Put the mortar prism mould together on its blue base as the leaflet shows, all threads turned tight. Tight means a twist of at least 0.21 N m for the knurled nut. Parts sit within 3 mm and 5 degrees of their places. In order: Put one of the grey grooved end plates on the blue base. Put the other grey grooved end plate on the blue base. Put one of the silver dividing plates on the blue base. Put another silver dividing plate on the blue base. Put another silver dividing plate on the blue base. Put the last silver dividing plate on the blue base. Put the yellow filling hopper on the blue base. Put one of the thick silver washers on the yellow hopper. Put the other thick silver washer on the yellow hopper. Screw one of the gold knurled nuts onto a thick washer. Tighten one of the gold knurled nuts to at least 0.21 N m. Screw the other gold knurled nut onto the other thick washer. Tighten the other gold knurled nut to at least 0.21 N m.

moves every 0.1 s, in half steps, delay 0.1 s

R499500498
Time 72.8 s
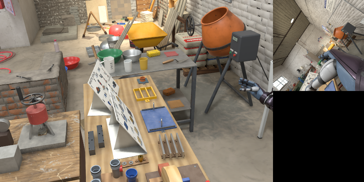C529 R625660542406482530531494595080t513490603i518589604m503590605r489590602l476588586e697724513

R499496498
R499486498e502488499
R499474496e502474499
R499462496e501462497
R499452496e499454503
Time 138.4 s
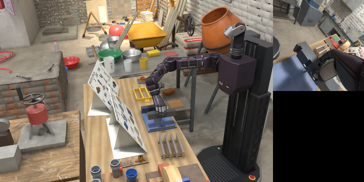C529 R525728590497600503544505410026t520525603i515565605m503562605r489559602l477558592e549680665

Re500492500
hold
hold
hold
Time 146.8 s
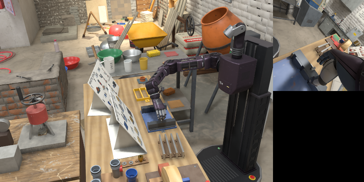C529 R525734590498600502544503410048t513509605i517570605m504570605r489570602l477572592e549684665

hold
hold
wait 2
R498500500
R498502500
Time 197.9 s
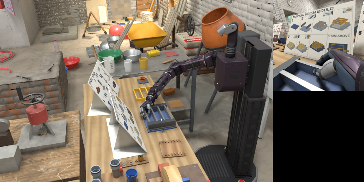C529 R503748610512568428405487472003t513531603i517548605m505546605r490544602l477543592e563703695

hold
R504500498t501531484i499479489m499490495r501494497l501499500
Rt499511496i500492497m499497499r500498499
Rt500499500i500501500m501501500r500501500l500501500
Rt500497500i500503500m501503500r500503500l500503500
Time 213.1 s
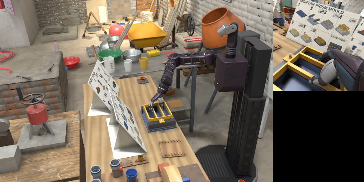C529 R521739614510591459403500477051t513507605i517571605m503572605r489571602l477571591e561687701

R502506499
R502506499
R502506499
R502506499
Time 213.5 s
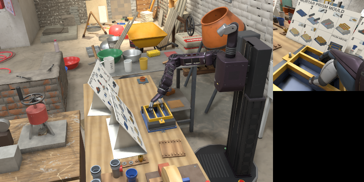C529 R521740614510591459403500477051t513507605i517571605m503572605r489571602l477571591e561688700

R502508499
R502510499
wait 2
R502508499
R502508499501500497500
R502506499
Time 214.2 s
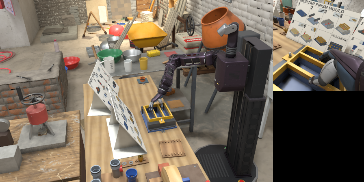C529 R521741614510591459403500477051t513507605i517571605m504572605r489571602l477571591e561689700

R499498498500500500500
hold
hold
hold
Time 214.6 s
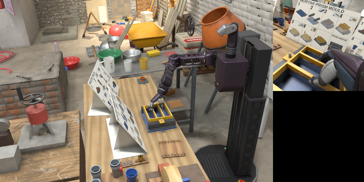C529 R521740614510591459403500477051t513507605i517571605m504571605r489571602l477571591e561689700

hold
R502502499t499539489i500478496m500489498r500494500
Rt499514499i500492500m500496500r500498500l500499500
Rt500499500i500501500m500501500r500501500l500501500
Rt500497500i500503500m500503500r500503500l500503500
Rt500496499i500505500m500505500r500505500l500506500
Rt500485498i500515499m500515500r500512500l500511497
R503498496t499489499i500512500m500511500r500510500l500508497
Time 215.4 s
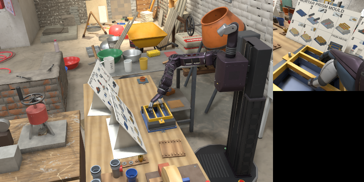C529 R521741614510591459403500477059t513503604i517575605m503575605r489574602l477575591e561689701

Rt499496500i500504500m500503500r500504500
R503496496i500495501m500497500l500501500
R502484499t500503501i500497500
R502468499i501502499
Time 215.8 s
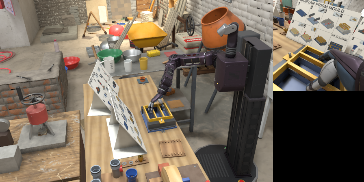C529 R521740614510591459403500477074t513495604i517580607m503583606r489583602l477583588e561688701

R506448499503504501500t500502500i501504498
R513440500506508499500t500501500i500504498
R525452505513516500500i500504498
R539470509517524498500i500504498e494462489
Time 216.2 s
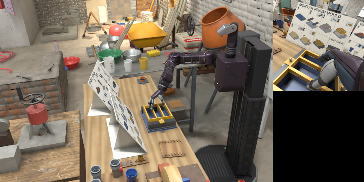C529 R522732614509591460402501479071t513497604i518580607m503582606r489582602l477581589e561684701

R546480510520528499500i500504498e492464480
R544482511521530498500i500504498e492454471
R544484511521528498500e492444463
R541484510521526498500e494440458
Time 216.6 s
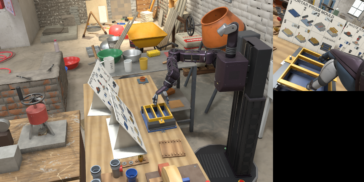C529 R529727617504596471400503498072t513497604i517580607m503582606r489582602l477581589e559676698

R539486509520524499500e498440461
R533486508517522498500e500442462
R526490507512518498500e504444464
R521492505511514499500e505452470
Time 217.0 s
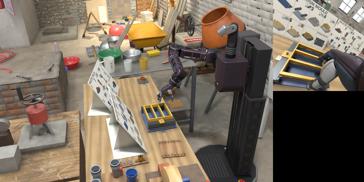C529 R537724620500599484402503517072t513497604i517580607m503582606r489582602l477581589e559662688

R513496503e505468479
hold
R502500499
hold
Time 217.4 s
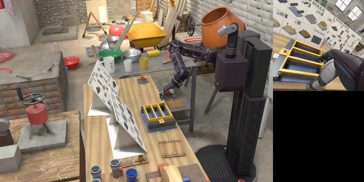C529 R539723621500599487402503522072t513497604i517580607m503582606r489582602l477581589e560658686

hold
Ri500504498m500499500
Rt500498500i499505498m500486497r500493500l500499500
Rt500496500i497507498m501466485r501471493l501484503
Rt500494499i496508497m501462470r502455474l504460494
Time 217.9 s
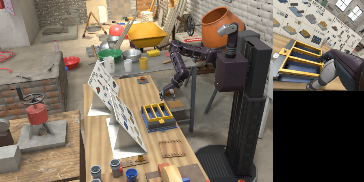C529 R539723621500599487402503521070t513496604i517580607m503578605r489580602l477581589e560658686

Rt500495499m501472462r502462461l505454471
Rr502482463l503473461
Ri499504499l501493469
Rm501499496l500500488
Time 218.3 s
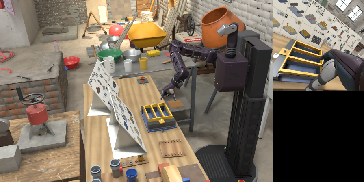C529 R539723621500599487402503521059t512490603i513585605m505537566r491533564l482532564e560658686

Rr500501497l500500496
B500502500
B501507498
Rl500501499 B502514496
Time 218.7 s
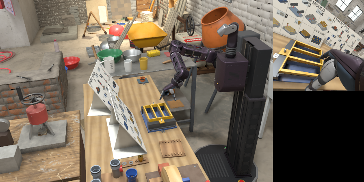C529 R539723621500599487402503521060t512490603i513589604m506536562r492534555l482532551e560658686

B503522494
B503530492
Rl501500500 B504538490
B505545488
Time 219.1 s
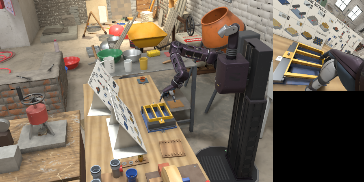C529 R538723614500599487403503523060t512489603i513589604m506536562r492534555l482533550e560658679

B506551487
B507556486
B507561484
B508566482
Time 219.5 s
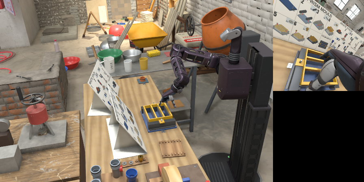C529 R535723596499599487404503527060t512489603i513589604m506536562r492534555l482533550e559658657

B509569481
B509572481
B509574481
B509575481
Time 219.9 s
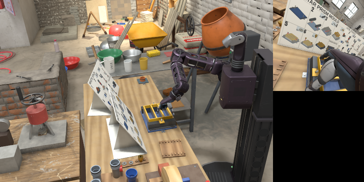C529 R530723576499599487405503531060t512489603i513589604m506536562r492534555l482533550e558658639

B510576480
B510575480
B509574480
B509571481
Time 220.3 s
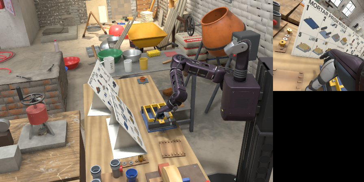C529 R523723549498599487407503537060t512489603i513589604m506536562r492534555l482533550e553658607

B508568482
B508565483
B507561484
B507555486
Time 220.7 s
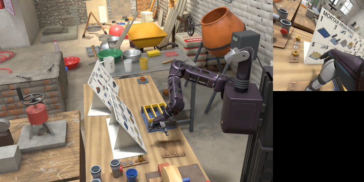C529 R516723531497599487409503542060t512489603i513589604m506536562r492534555l482533550e550658590

B506548488
B505542489
B504535490
B503528492
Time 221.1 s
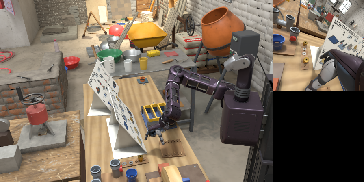C529 R510723515497599488411503545060t512489603i513589604m506536562r492534555l482533550e546658573

B502521495
B501513497
hold
hold
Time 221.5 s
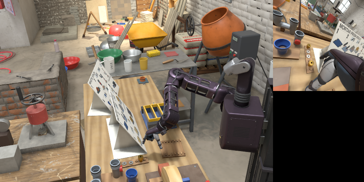C529 R507723508497599488411503546060t512489603i513589604m506536562r492534555l482533550e544658565

R500500503t500501501i500498501
R482508498503504500500t501508500i500489498e495494483
R459518494506508497500t500512496i500484491e490488466
R434528490509512498500t500512494i500486487e482492443
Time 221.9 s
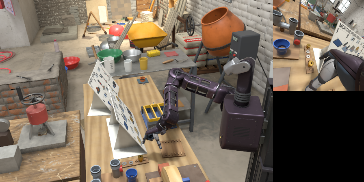C529 R506724509497599488412503547056t513491603i513584605m506536562r492534555l482533550e544657565

R417536493509514498500i500490489e476516435
R405544492510516496500i501491495
R401548493511518498500i500497499e471570434
R408554498510514499500t499496489i500497500e475592444
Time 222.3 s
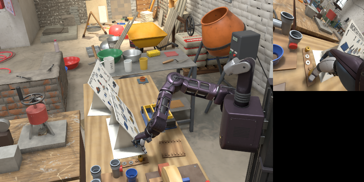C529 R490731507499600494417502555029t514509606i513566591m506536562r492534555l482533550e540660552

R421560505507512499500t499503487i500498500e485606460
R443560512t500509492
R460556515503504500500t500502500i501497499e502584485
R474544513t500510500i502488496m500500498r500500499l500500498e505572493
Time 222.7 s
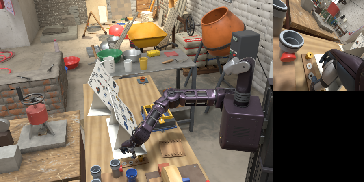C529 R473744509501600499422501562025t513512592i514563591m506536562r492534555l482533550e536682542

R481534512t500501498i500501500m499500500r500500501l500499500e505554493
R490518507t500503497m500500501r500500501
Rt501499498i499506502l500500501
Rt501501499
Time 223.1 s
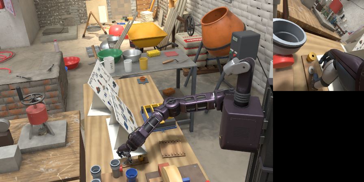C529 R469749511501600500422500563021t513515591i514561591m505536562r492534556l482532550e537689541

hold
hold
R500502497
R499506496
R499508493
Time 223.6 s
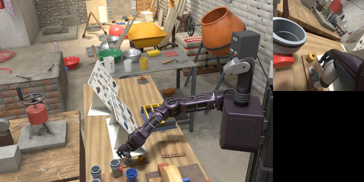C529 R469750511500600500422500563020t514516590i514562591m506536563r492534556l482533550e537689541

R500508494
R500508497
R501508499
R501510499
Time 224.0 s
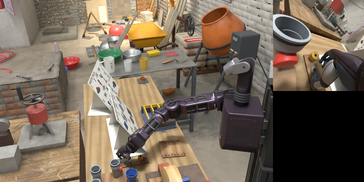C529 R469752510500600500422500563020t514516590i514562591m506536563r492534556l482533550e537690539

R501510499e504516502
R501510499e503520497
R501508499e504518499
R501508499e503512497
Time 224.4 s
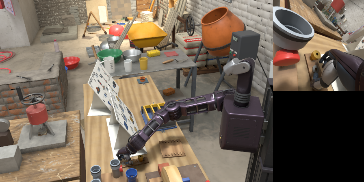C529 R469754510500600500422500563020t514516590i514562591m506536563r492534556l482533550e538693539

R501510499e503506500
R501508499
R501508499
R501508499
